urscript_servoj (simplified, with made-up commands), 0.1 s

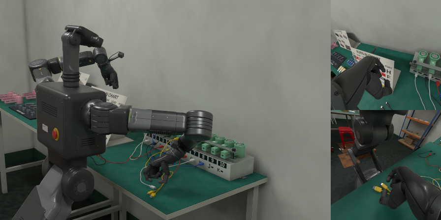R joints 91 47 -119 105 -51 68 108, 273 -183 47, -36 -20 -91, -48 87 0, 13, tips 18 27 106, 18 67 108, 7 43 74, -10 40 66, -21 39 59. L joints 136 75 -117 106 -103 83 -97, 473 427 321, 14 -26 -96, -65 -75 10, 13, tips 17 -27 107, 17 -67 108, 7 -43 74, -10 -40 66, -22 -40 59. Torso joints 298. Base. Camera -710 -1482 776, 60 76 -25, 78 -62 1
right: servoj([1.5935, 0.8211, -2.0766, 1.8351, -0.8966, 1.1811, 1.8889])
right: rq_move(220)
right: set_thumb([0.018, 0.027, 0.106])
right: set_index([0.018, 0.067, 0.108])
right: set_middle([0.007, 0.043, 0.074])
right: set_ring([-0.010, 0.040, 0.066])
right: set_little([-0.021, 0.039, 0.059])
left: servoj([2.3783, 1.3101, -2.0344, 1.8428, -1.8011, 1.4427, -1.6846])
left: rq_move(219)
left: set_thumb([0.017, -0.027, 0.107])
left: set_index([0.017, -0.067, 0.108])
left: set_middle([0.007, -0.043, 0.074])
left: set_ring([-0.010, -0.040, 0.066])
left: set_little([-0.022, -0.040, 0.059])
set_torso([0.298])
set_base([0.000, 0.000, 0.0000])

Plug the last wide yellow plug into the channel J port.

right: servoj([1.5776, 0.8146, -2.0794, 1.8232, -0.9035, 1.1719, 1.8775])
right: rq_move(221)
left: set_thumb([0.016, -0.027, 0.106])
left: set_little([-0.021, -0.040, 0.059])
set_base([0.000, 0.000, -0.0002])
